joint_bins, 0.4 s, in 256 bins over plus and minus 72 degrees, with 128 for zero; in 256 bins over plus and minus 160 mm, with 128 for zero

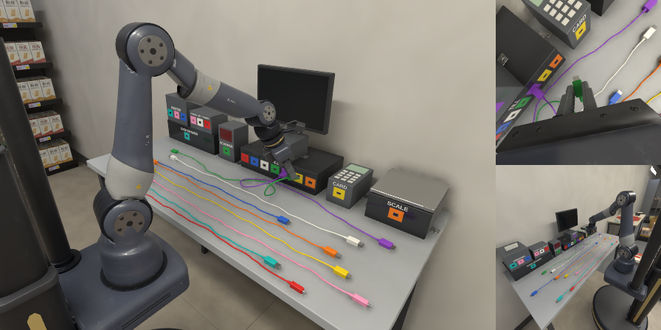R joints 14 21 96 -15 37 30, 524 -154 116, 39 -26 -88, -56 -83 0, 17. Torso joints 437. Base. Camera -187 -618 551, 67 60 -44, 67 -74 0

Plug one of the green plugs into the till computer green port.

114 127 127 148 127 89 0 128 128 128 128
